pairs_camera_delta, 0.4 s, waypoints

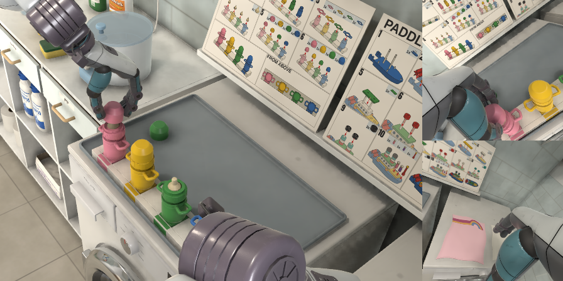R 120 245 653, -6 75 66, 96 -13 23, 119, tips 21 -14 152, 30 130 154, 6 130 154. L -212 -69 1189, -15 79 59, -81 25 -54, 36, tips 21 -30 153, 34 -86 155, 9 -86 154. Camera 912, 6 -75 -66

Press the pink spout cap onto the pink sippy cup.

R: position x=+1 y=+1 z=+1 rotation rx=+0.0 ry=+0.0 rz=+0.1 index index_x=+0 index_y=+0 index_z=+0 middle middle_x=+0 middle_y=+0 middle_z=+0 | L: position x=+1 y=+9 z=+8 rotation rx=-0.2 ry=+0.0 rz=+0.5 grip=-14 thumb thumb_x=+3 thumb_y=-27 thumb_z=-7 index index_x=-2 index_y=+14 index_z=-3 middle middle_x=-1 middle_y=+14 middle_z=-5
